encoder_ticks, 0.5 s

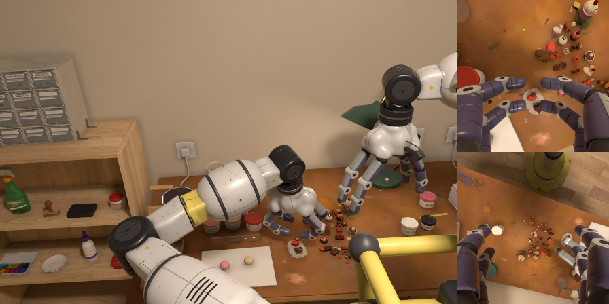R joints 129 14 -104 97 -54 84 146, 571 0 269, 0 0 -100, -33 94 0, 202, tips 29 -117 235, 29 116 235, -29 116 235, -29 -116 235. L joints 80 47 -71 118 -101 89 -42, 664 232 55, 23 -16 -96, -37 -93 7, 30, tips 30 28 210, 29 -28 211, -29 -28 211, -29 28 210. Torso joints 465. Camera -336 431 958, 87 2 -50, -1 -100 -6
3513,2211,862,3147,1439,2999,3711,202,29,-117,235,29,116,235,-29,116,235,-29,-116,235,2955,2580,1237,3389,900,3066,1565,30,30,28,210,29,-28,211,-29,-28,211,-29,28,210,465

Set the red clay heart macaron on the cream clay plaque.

3514,2212,863,3146,1439,3000,3711,202,29,-117,235,29,116,235,-29,116,235,-29,-116,235,3014,2606,1290,3461,994,3135,1620,30,30,28,211,29,-27,211,-29,-28,211,-29,28,210,465
